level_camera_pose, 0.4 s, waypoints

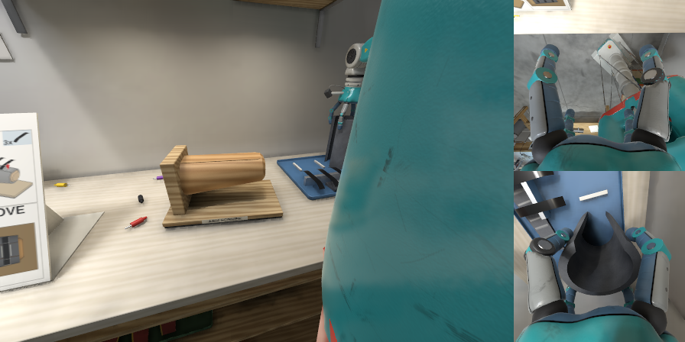R 335 144 681, 2 100 5, 67 -4 74, 96, tips 0 -54 124, 54 0 124, 0 55 124, -55 0 124. L -212 -83 90, 0 100 0, 51 0 86, 126, tips 0 73 123, 73 0 123, 0 -73 123, -73 0 123. Base. Head -59 27. Camera 1177, 0 45 89, 100 0 0
R584536420502600505567496574096t500500500i500500500m500500500r500500500 L447479273500600500551500586126t500500500i500500500m500500500r500500500 B500500500 E500500

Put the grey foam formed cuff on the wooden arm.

R584531420501600505567496574077t500511500i481500499m500479500r519500500
